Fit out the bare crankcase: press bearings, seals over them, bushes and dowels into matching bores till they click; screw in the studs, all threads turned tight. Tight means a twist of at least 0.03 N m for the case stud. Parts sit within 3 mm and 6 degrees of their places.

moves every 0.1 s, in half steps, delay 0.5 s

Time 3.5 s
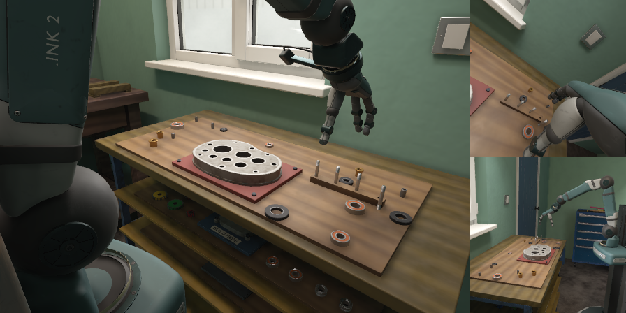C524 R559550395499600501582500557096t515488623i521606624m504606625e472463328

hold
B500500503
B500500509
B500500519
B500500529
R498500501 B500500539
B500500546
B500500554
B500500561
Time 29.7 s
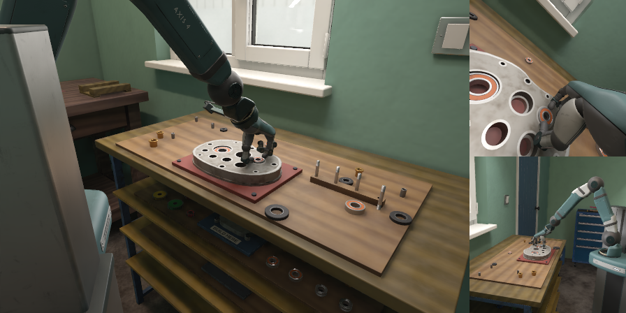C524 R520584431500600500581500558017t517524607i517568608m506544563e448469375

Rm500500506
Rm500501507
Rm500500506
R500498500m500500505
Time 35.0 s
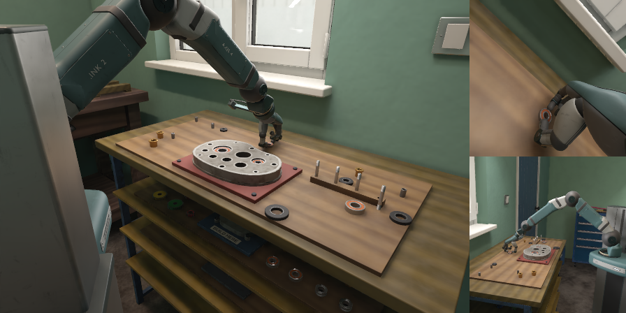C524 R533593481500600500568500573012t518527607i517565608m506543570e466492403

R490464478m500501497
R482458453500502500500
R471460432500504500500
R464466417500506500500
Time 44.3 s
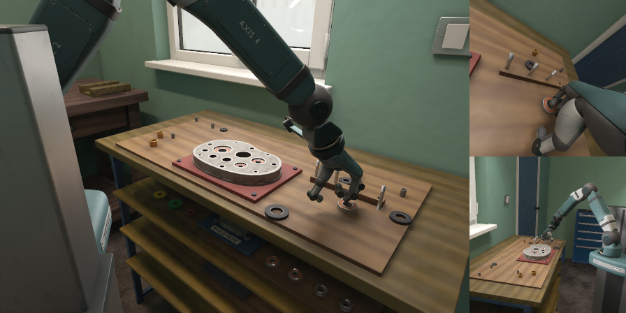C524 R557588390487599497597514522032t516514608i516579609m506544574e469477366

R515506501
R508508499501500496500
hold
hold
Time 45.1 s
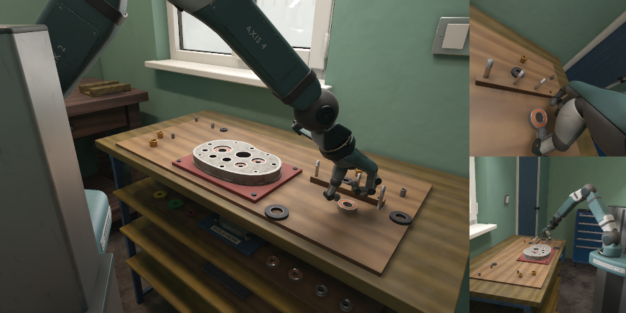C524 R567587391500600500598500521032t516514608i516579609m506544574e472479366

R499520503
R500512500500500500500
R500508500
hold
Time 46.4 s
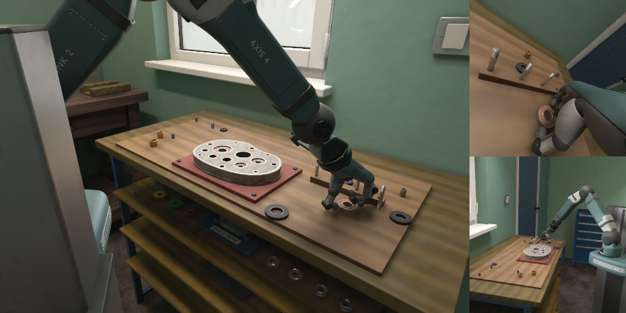C524 R566593392500600500598500521029t516516607i516577608m506544574e475482368

Rt500503499i501496498m500500498
Rt500507498i501493497m500500497
Rt501508498i501493497
Rt501509497i501491497m500500497
Rm500500497
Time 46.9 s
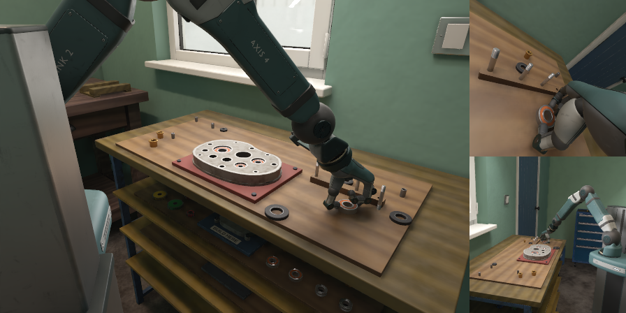C524 R566593392500600500598500521023t516520607i517572608m506544574e475482367

Rm500500497
R500496500m500500497
R499490498
R499486498m500500497
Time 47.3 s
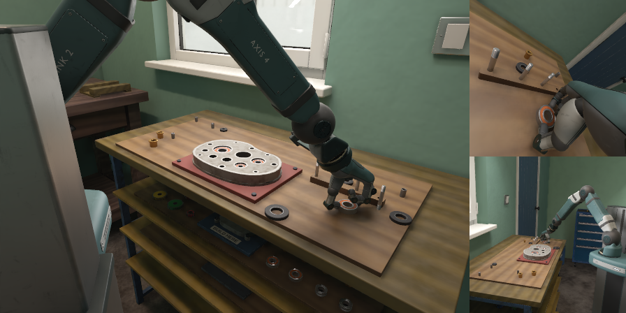C524 R566593392500600500598500521022t516520607i517572607m506544571e475482368

R495480504500498500500
R487470513m500500497
R469464527500494500500
R449464544500488500500
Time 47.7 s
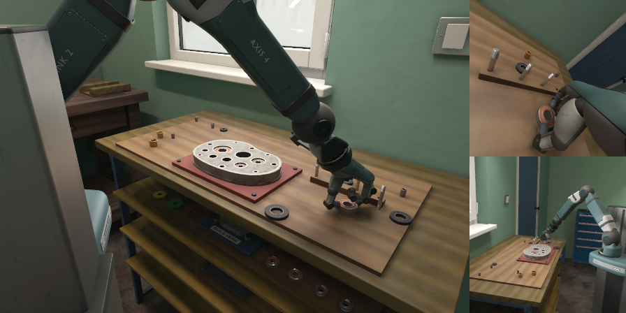C524 R566592392500600500598500521022t517521607i517572607m506544568e475482367

R435468558500486500500m500501498
R429476564500484500500
R427482566500482500500
R426484569501482502500
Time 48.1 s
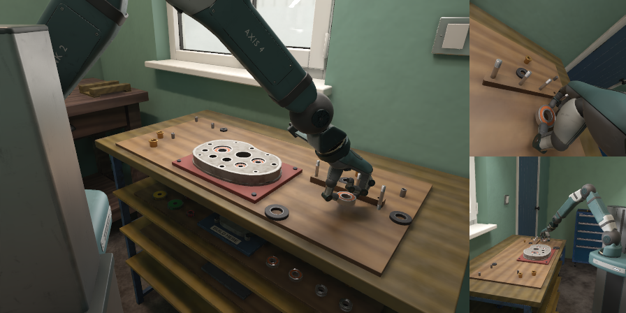C524 R564587393500600500597500523022t517521607i517572607m506544565e472479367

R425488572501482502500
R425490572501480502500
R425492572500478500500
R423494572500478500500
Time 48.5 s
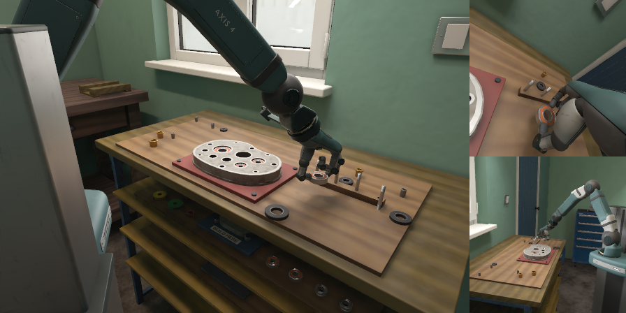C524 R550581405501600500594499534022t517521607i517572607m506545563e461473369

R424496570501480502500
R427498566501480502500
R437500559501482502500
R449502549500484500500
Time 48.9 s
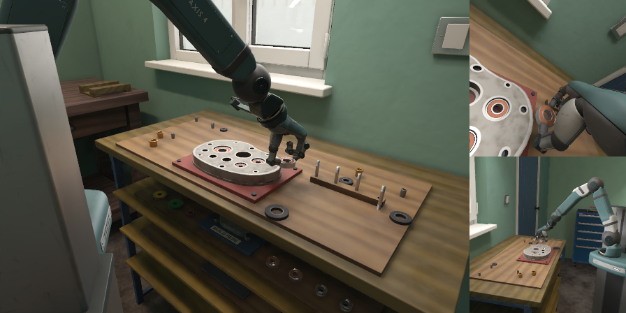C524 R534579420500600500588500547022t517521607i517572607m506545562e452469371

R461504536500488500500
R474504523
R485504513501498502500
hold
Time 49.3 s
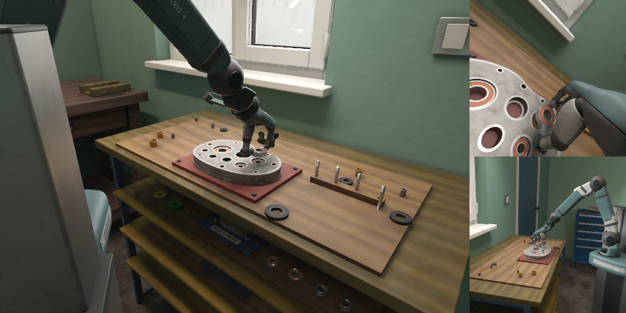C524 R519578433500600500580500560022t517521607i517572607m506545562e446467373

hold
hold
R497504505502498499500
R494510508
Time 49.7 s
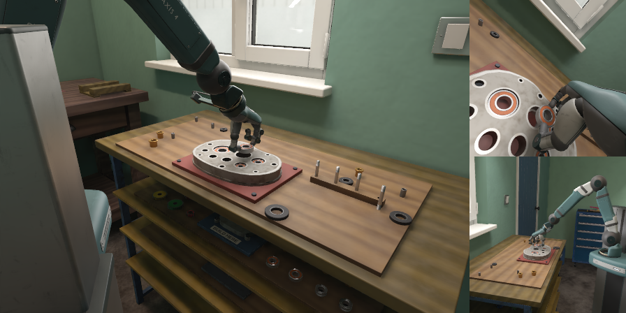C524 R512579439500600500575500566022t517521607i517572607m506545562e443467375

R496512506500498500500
R498510501
R500510500
R500510500
R500508500
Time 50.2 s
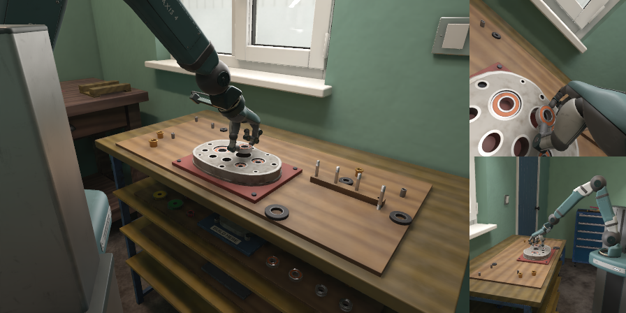C524 R511580440500600500575500566022t517521607i517572607m506545562e444467375

R500506500
hold
R500502500
hold
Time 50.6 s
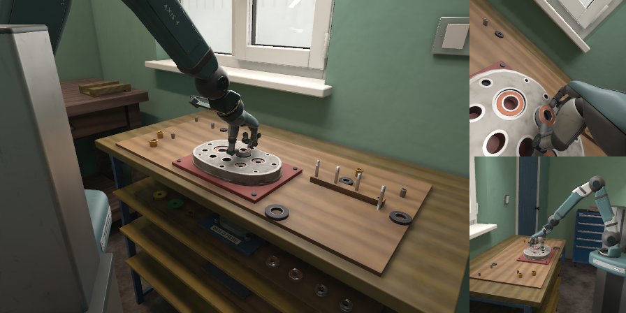C524 R511582441500600500574500567022t517521607i517572607m506545562e445468377

hold
R500502500t501505499i501495499
Rt500501500i500499500
Rt500498500i500502500
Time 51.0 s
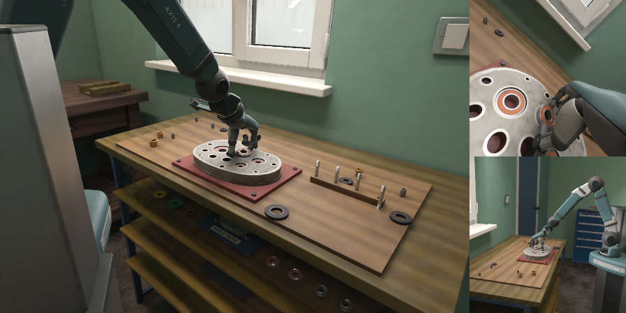C524 R511583441500600500574500567022t516521607i517572607m506545562e445468377

Rt498496500i499504500
Rt498493502i499507501m500499503
Rt499495502m500498507
Rm500498508
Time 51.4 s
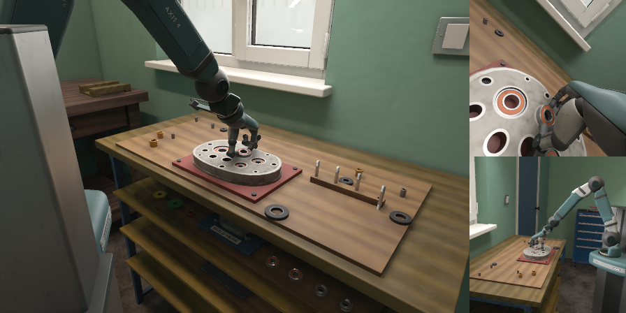C524 R511583441500600500574500567022t516521607i517572607m506545562e445468377

Rm500499507
Rm500501505
R500498500t501500500m500501504
R500492500
